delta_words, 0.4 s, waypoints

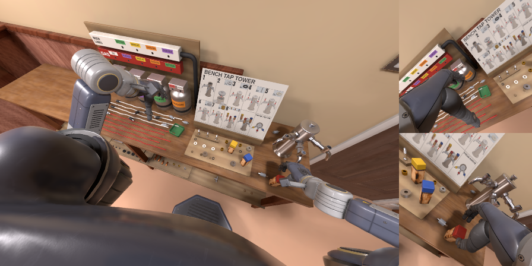R 372 605 153, 0 100 0, 27 0 96, 48, tips 16 15 124, 24 78 125, 6 78 125, -10 40 66, -22 39 60. L -161 376 359, 0 100 0, -33 0 -94, 96, tips 15 12 123, 21 -106 124, 4 -106 125, -13 -107 122, -28 -104 102. Base. Camera 1507, 0 85 53, 100 0 0

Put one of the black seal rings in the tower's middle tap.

R left 7 up 6 away 3 tipaway 0 close 1t500500500i500500500m500500500r500500500l500500500 B500500500
